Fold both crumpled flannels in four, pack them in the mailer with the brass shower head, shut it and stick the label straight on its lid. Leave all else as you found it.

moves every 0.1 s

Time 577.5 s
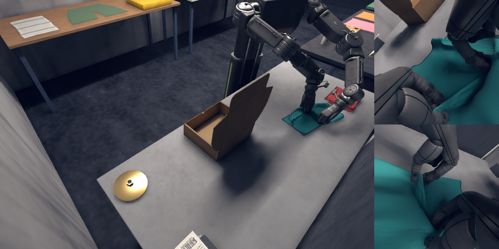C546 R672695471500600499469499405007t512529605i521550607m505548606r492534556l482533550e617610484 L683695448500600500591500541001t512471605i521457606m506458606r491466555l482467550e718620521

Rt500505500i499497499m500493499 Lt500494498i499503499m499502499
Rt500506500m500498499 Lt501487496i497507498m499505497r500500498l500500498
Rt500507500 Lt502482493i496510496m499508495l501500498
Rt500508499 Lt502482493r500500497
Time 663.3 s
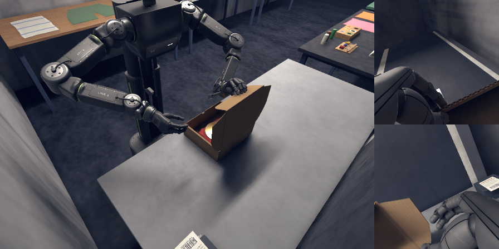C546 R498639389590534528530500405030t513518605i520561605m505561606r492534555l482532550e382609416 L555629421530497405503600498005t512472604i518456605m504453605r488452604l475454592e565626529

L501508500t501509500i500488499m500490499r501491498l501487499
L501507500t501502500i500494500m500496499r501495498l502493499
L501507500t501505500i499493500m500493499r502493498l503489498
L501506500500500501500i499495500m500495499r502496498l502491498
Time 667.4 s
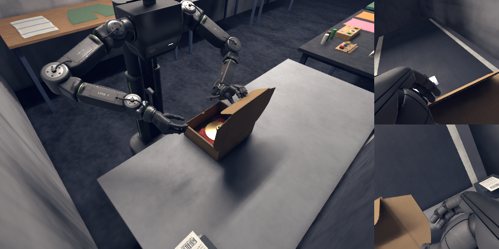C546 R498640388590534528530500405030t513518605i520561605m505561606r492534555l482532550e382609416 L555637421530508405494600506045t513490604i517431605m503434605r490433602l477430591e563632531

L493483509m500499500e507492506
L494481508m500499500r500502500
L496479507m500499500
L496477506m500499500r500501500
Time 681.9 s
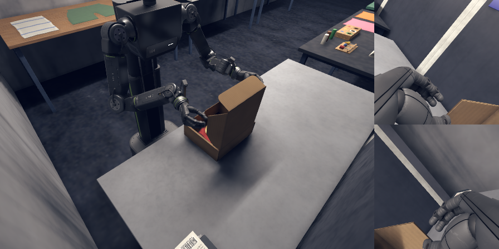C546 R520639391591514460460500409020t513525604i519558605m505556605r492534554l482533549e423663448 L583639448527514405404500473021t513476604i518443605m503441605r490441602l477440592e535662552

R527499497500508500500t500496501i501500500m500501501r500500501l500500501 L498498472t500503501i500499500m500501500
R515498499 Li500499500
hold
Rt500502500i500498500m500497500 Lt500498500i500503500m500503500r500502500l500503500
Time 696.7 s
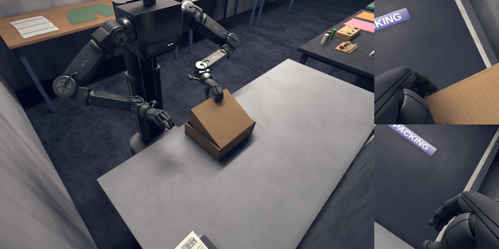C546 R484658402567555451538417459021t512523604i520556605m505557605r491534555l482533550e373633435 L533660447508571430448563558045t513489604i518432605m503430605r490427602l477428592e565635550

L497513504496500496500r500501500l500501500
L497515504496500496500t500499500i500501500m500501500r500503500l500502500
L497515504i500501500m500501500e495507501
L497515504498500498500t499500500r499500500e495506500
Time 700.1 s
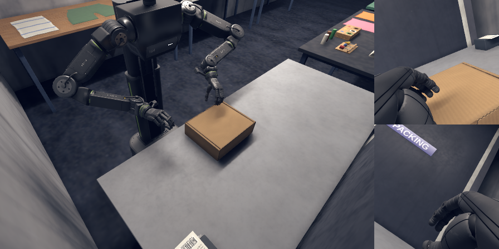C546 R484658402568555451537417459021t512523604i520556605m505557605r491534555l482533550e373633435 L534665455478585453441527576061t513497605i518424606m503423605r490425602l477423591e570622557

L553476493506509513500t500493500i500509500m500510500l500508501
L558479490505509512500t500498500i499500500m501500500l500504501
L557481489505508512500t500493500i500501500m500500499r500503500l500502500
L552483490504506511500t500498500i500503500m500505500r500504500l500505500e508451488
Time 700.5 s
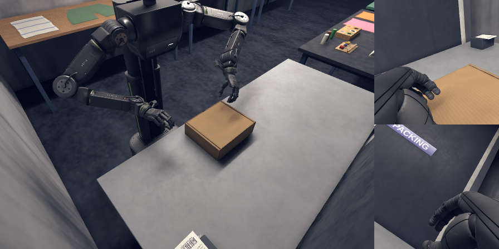C546 R484658402567555451538417459021t512523604i520556605m505557605r491534555l482533550e373633435 L551659453461584462447513584053t513493605i518428606m504427605r490430602l477429592e575607560

Re500497497 L548484491504505510500t500493500i500510500m500512500r500505500e506453484
L547485491503504508500t500489500i500511500m500512501r500510500l500509500e504468483
L548485491504504508500t500489500i500512500m500511500r500511500l500505500e501494488
L545485491503505508500t500491500i500506500m500506500r500506500l500505500e500510488
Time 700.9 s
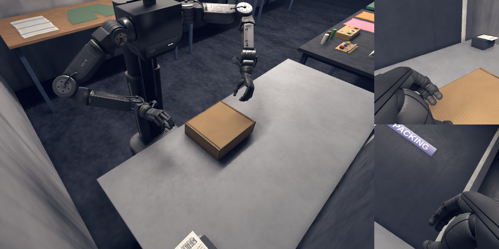C546 R484658402567555451538417459021t512523604i520556605m505557605r491534555l482533550e374632434 L567654450451581468451504587029t513482605i518440606m503441606r490440602l477438592e576596555

L530489495t500496500i500504500m500504500r500504500l500504500e500513491
Lt500499499i500503499
L503497500t500493498i500505499m500503499
Lt500499500i500501500m500500499l500501500
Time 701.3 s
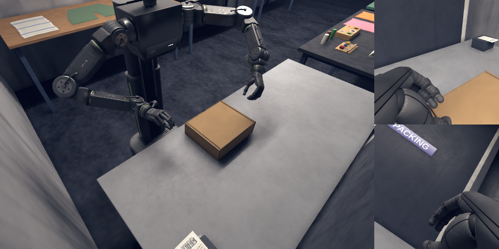C546 R485658402567555451538417459021t512523604i520556605m505557605r491534555l482533550e373633434 L574652448446579471454500589019t513477604i518446605m504445605r490444602l477442592e576599553

Li500499501m500499500
Li500498500
hold
B501500500
L499499501 B506497500
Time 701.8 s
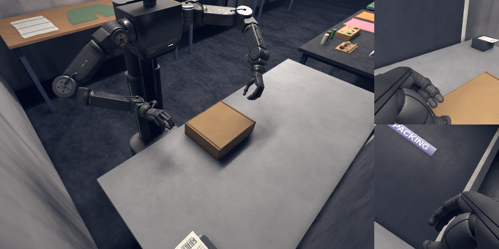C546 R484658402567555451538417459021t512523604i520556605m505557605r491534555l482533550e373633434 L574652448446579471454500589020t513477605i518445605m504444605r490444602l477442592e576599553

B516492500
B528485499
B539480499
B548476498
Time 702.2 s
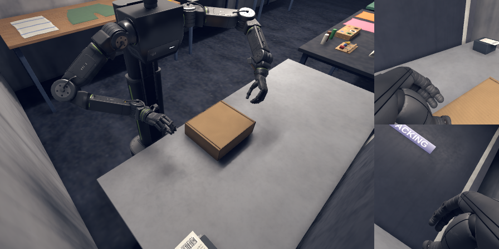C546 R487658392567555450537417459021t512523604i520556605m505557605r491534555l482533550e376633423 L577651438446579471454501589020t513477605i518445605m504444605r490444602l477442592e579599542

B553473499
B557471498
B557471499
B556471498
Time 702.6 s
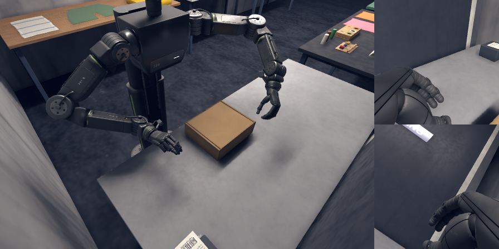C546 R494658366567555450537417458021t512523604i520556605m505557605r491534555l482533550e383633399 L584652412445579472454500589020t513477605i518445605m504444605r490444602l477442592e586599517

B552473499
B546476499
B538481499
B528486499
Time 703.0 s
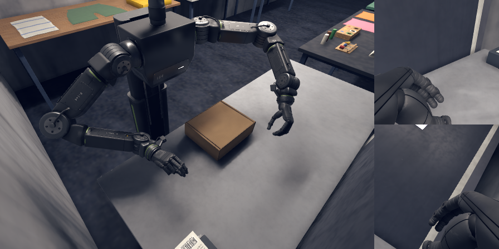C546 R499659344567555450537417458021t512523604i520556605m505557605r491534555l482533550e388632378 L589652390445579472455500589020t513477605i518445605m504444605r490444602l477442592e592599496

B517492499
hold
hold
hold
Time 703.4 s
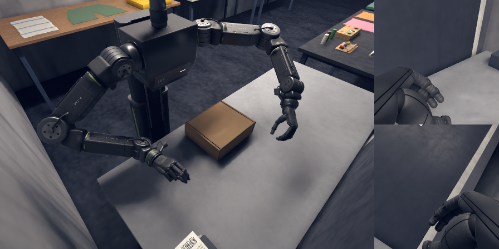C546 R500658340567555450537417458021t512523604i520556605m505557605r491534555l482533550e389632373 L590651386445579472455500589020t513477605i518445605m504444605r490444602l477442592e593599491

hold
hold
hold
hold
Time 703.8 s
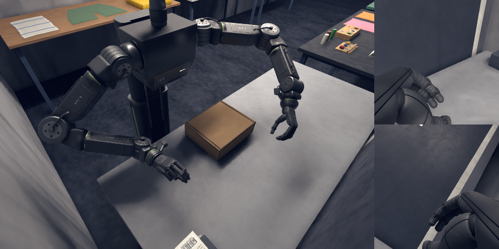C546 R500658340567555450537417458021t512523604i520556605m505557605r491534555l482533550e389633374 L590652386445579472455500589020t513477605i518445605m504444605r490444602l477442592e593599491

hold
R495506487499502499500
R490514472498504498500
R487521459497506497500
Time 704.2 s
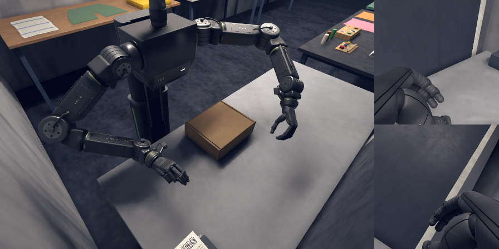C546 R499660337567554449536416458021t512523604i520556605m505557605r491534555l482533550e389633374 L590651386445579472455500589020t513477605i518445605m504444605r490444602l477442592e593599491

R485523455496507497500
R485523454496507497500
R485523455496507497500
R486523456496507498500
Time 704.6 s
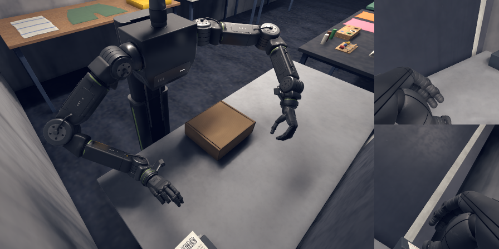C546 R495666323565550443530414459021t512523604i520556605m505557605r491534555l482533550e392637375 L590651386445579472455500589020t513477605i518445605m504444605r490444602l477442592e593599491

R488525460497507498500
R494527468
R499528477499503499500
R502521488
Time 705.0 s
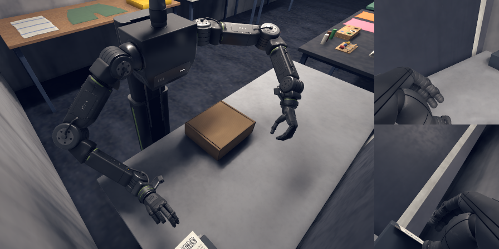C546 R492676310562546437526412460021t512523604i520556605m505557605r491534555l482533550e398643375 L590651386445579472455500589020t513477605i518445605m504444605r490444602l477442592e593599491

hold
hold
hold
hold
hold
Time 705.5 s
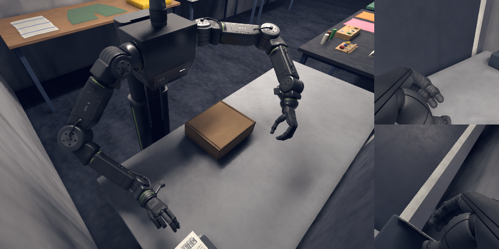C546 R492679308562546436525412460021t512523604i520556605m505557605r491534555l482533550e400645375 L590651386445579472455500589020t513477605i518445605m504444605r490444602l477442592e593599491

R506500494
R511500488
R516500482
R517501481
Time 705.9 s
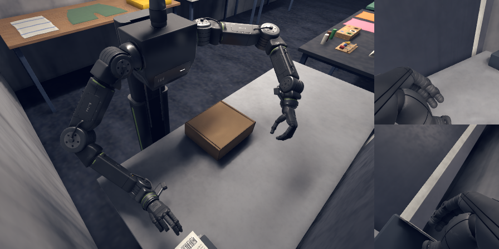C546 R495679305562546436526412461021t512523604i520556605m505557605r491534555l482533550e403646374 L590651386445579472455500589020t513477605i518445605m504444605r490444602l477442592e593599491

R518501480
R517500482
R512500487
hold
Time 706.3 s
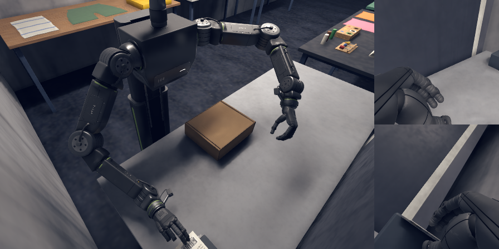C546 R501680299562546436525412461021t512523604i520556605m505557605r491534555l482533550e410648371 L590651386445579472455500589020t513477605i518445605m504444605r490444602l477442592e593599491

R502499498
Rt500503500i500499500m500497500
Rt500505500i500496500m500495500
Rm500495500
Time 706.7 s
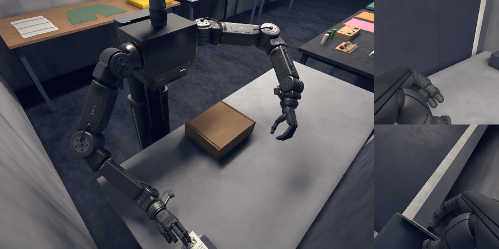C546 R501680298562546436526412460017t512525604i520555605m505554605r491534555l482533550e411648371 L590651386445579472455500589020t513477605i518445605m504444605r490444602l477442592e593599491

Rt500504500i500496500m500495500
Rt500504500i500496500m500495500
Rt500504500i500496500m500494500
Rt500504500i500496500m500494500
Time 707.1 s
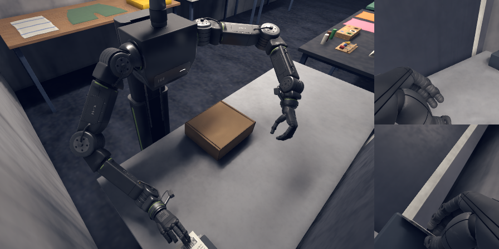C546 R502680298562546436525412460006t512530604i520549605m505548606r491534555l482533550e411648371 L590651386445579472455500589020t513477605i518445605m504444605r490444602l477442592e593599491

Rt500504500i500496500m500494499
Rt500504500i500496500m500500499
Rt500502500i500496500
Rm499497499
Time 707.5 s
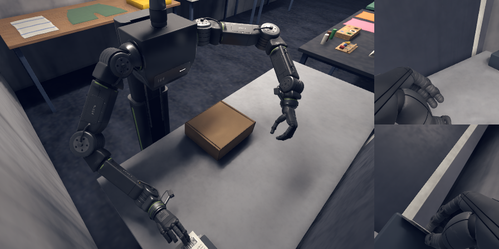C546 R501680298562546436526412461001t512532605i520545605m506547606r491534555l482533550e411648371 L590651386445579472455500589020t513477605i518445605m504444605r490444602l477442592e593599491

Rt501506498i500499499m499494498
Rt501511496i499497498m499492497r500500498l500500498
Rt501513495i499496498m500492496
Rt501511496m500491496r500500497
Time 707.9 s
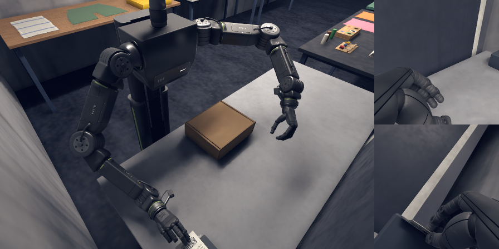C546 R501679298562546436525412461000t513534604i520545605m505546606r491534554l482533548e411648371 L590651386445579472455500589020t513477605i518445605m504444605r490444602l477442592e593599491

Rl501500498
Rr500500498
Rm498491496r500500498l501500498
Rr500500498l500500498
hold
Rr500500498l500500498
hold
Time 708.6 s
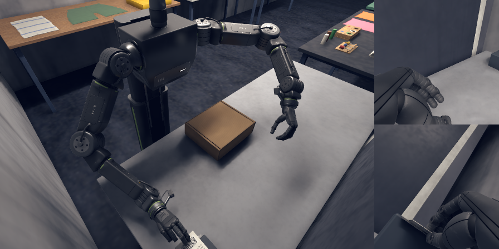C546 R502679298562546436525412461000t512535604i520545605m505546606r492533549l482533544e411648371 L590651386445579472455500589020t513477605i518445605m504444605r490444602l477442592e593599491

hold
R497494503r500501499l500501499
R495487506
R492479509
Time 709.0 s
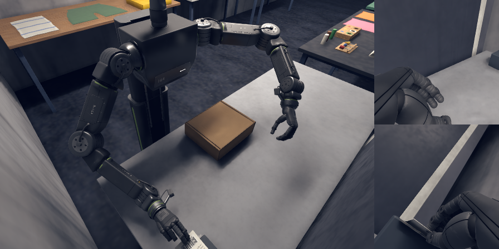C546 R501678299562546436526412461000t512535604i520544605m505545606r492534548l482534543e410648371 L590652386445579472455500589020t513477605i518445605m504444605r490444602l477442592e593599491

R490472512
R489467512i499495498r500501499l500501500
R491465512e479484499
R494465514e481484498
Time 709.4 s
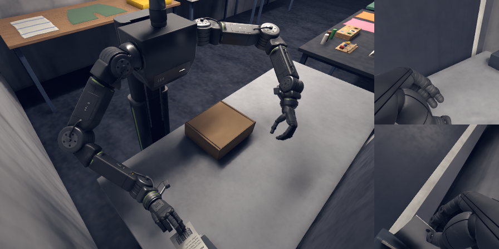C546 R498667303562547436526412460000t512535604i520544605m505544605r492535547l482535543e403644372 L590651386445579472455500589020t513477605i518445605m504444605r490444602l477442592e593599491

R499466517e484485498
R506470523500500500500
R514474529i498495498m500494497r499501499
R524480537501500501500
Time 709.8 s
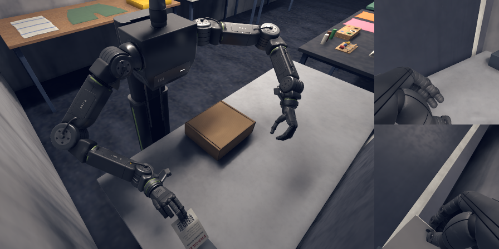C546 R500658310561547436526412460000t512535604i519545605m505544605r491536547l482535543e398640371 L590651386445579472455500589020t513477605i518445605m504444605r490444602l477442592e593599491

R532483542
R538486546502500501500e521519503
R540487548e526522503
R540489548502500501500e530524504
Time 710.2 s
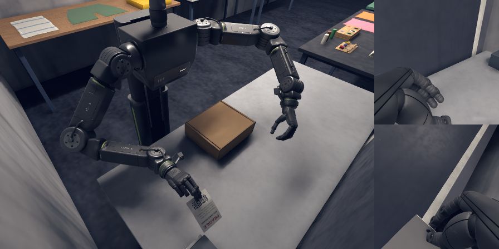C546 R512654324560549437526413458000t512535604i519545605m505544605r491536547l482535543e403645373 L590651386445579472455500589020t513477605i518445605m504444605r490444602l477442592e593599491

R540490548e534526507
R540492548502500501500e538526510
R541494548e541526512
R541497548502500501500
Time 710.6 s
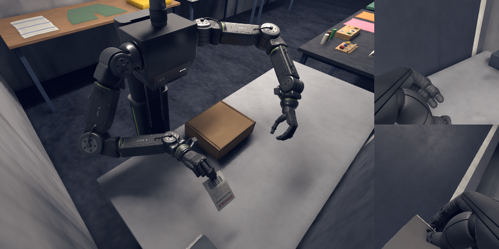C546 R525652340559550437527414456000t512535604i519545605m505544605r491536547l482535543e414654376 L590651386445579472455500589020t513477605i518445605m504444605r490444602l477442592e593599491

R541499548502500501500
R540501548502500501500
R540502548502500501500e546521523
R540504548e547518524
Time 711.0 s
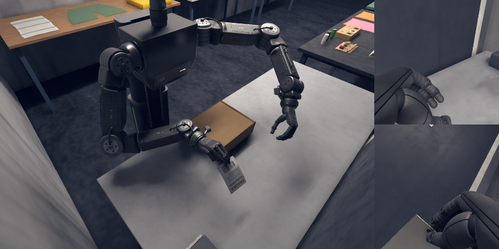C546 R538652355558553438528416454000t512535604i519545605m505544605r491536547l482535543e429662383 L590651386445579472455500589020t513477605i518445605m504444605r490444602l477442592e593599491

R540504548502500501500e547514525
R540505548e547512528
R538505546502500501500e544509528
R527503533
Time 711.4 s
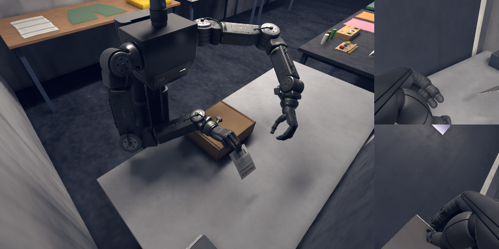C546 R551654370558554439529417453000t512535604i519545605m505544605r491536547l482535543e444666392 L590652386445579472455500589020t513477605i518445605m504444605r490444602l477442592e593599491

R515501519t500508497
hold
hold
hold
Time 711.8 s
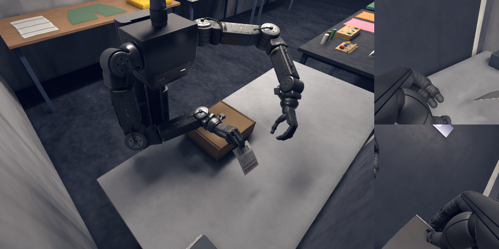C546 R553654373558555439529417453000t512535604i519545605m505543605r491536547l482535543e448667395 L590651386445579472455500589020t513477605i518445605m504444605r490444602l477442592e593599491

hold
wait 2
R498500499
hold
hold
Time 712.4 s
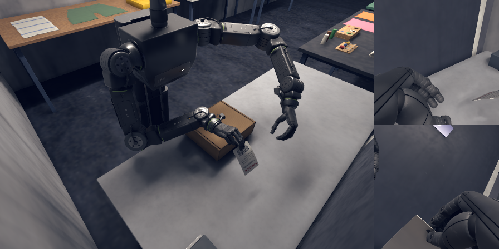C546 R553654373558555439529417453000t512535604i519545605m505543605r491536547l482535543e448667395 L590651386445579472455500589020t513477605i518445605m504444605r490444602l477442592e593599491

hold
hold
R498499500 B497501500
Rm500495498 B489506500
B478512500
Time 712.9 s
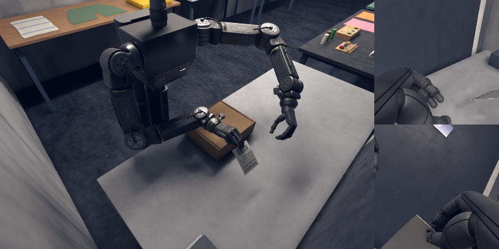C546 R553655374558555440529417452000t512535604i519544605m506544606r491536547l482535543e447667396 L590652387445579472455500589020t513477605i518445605m504444605r490444602l477442592e593599493

B466518501
B456522501
B448527501
B443530501
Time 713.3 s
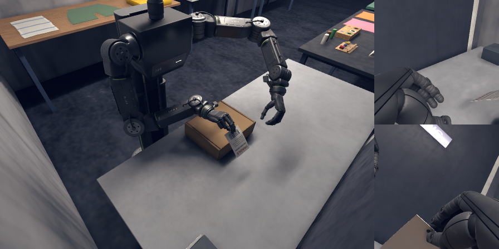C546 R547654397558555440529417453000t512535604i519544605m506544606r491536547l482535543e443667415 L584651410445579472455500589020t513477605i518445605m504444605r490444602l477442592e588599512

B441531502
R500500500 B441530502
B444529501
B450526501
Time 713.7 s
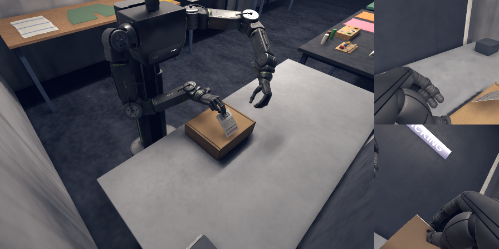C546 R541654423558555440529417453000t512535604i519544605m506544606r491536547l482535543e436667441 L578651436446579471454501589020t513477605i518445605m504444605r490444602l477442592e581599538

B458522501
B468517501
B479511500
hold
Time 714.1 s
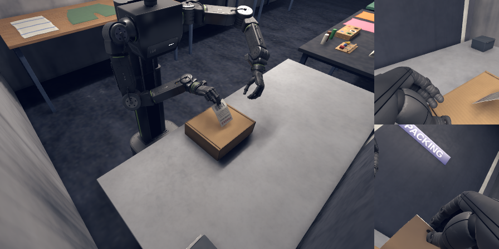C546 R538654437558555440529417453000t512535604i519544605m506544606r491536547l482535543e433667456 L575651450446579471454501589020t513477605i518445605m504444605r490444602l477442592e577599553

hold
hold
hold
hold
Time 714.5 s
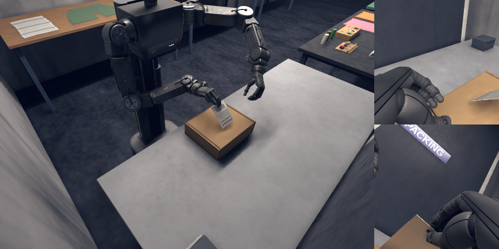C546 R538655435558555440530417453000t512535604i519544605m506544606r491536547l482535543e432667456 L575652448445579472454500589020t513477605i518445605m504444605r490444602l477442592e577599554

hold
hold
hold
hold
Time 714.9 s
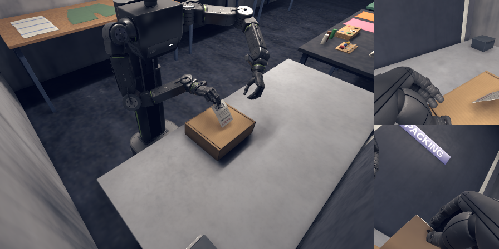C546 R538654436558555440530417453000t512535604i519544605m506544606r491536547l482535543e432667456 L575652449446579471454500589020t513477605i518445605m504444605r490444602l477442592e577599554

R498509498501500500500 L495501496t500495500i500504500m500505500r500506500l500505500
R497518498502500501500 L491503493
R496524499503500502500 L488504490t500495500i500504500m500506500r500506500l500505500
R495524500504500502500 L487505490t500495500i500504500m500506500r500506500l500505500
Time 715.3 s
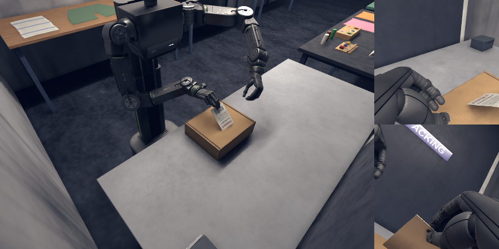C546 R537660435557557441530418451000t512535604i519544605m506544606r491536547l482535543e431667457 L573653447445579472454500589010t513472605i518449605m504450606r489450603l477448592e577599552

R495521504504499503500 L488504490t500495500i500504500m500505500r500506500l500505500
R494519506505499503500t499508497m499494496 L489504491t500495500i500505500m500506500r500506500l500505500
R494516508506500504500 L489503492t500495500i500505500m500506500r500505499l500505500
R494515507507500504500 L489503493t500495500i500505500l500505500
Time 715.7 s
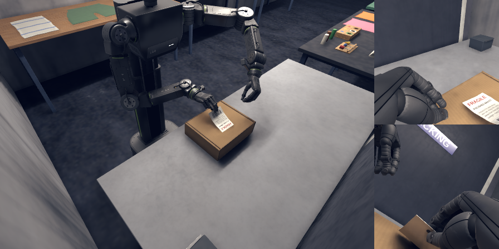C546 R536666437556561444533422447000t512535604i519544605m506543605r491536547l482535543e429668459 L570654444446579472454500589000t513467605i518454605m503456606r489457602l477453592e577599549

R495514507507500504500 L489503492t500498499i500503500m500501499l500503500
R496513506507500504500 L489503492t500493498i500504499m500502499
R497509504 L492502494t501486495i499507497m500504498
hold
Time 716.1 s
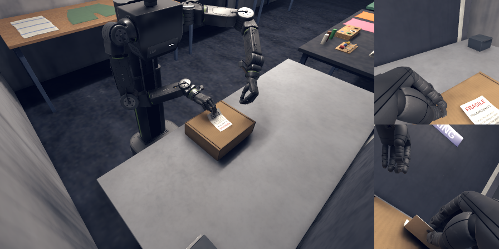C546 R535671439553568449537428442000t512535604i519544605m506543605r491536547l482535543e428669461 L567655441445579472454500589000t512462604i518456605m503459605r489458602l477456592e577599546

Lt501496499i500503499m500501500
Li500503499
Lt501497499
Lt500497499m500501499
hold
hold
L498499500
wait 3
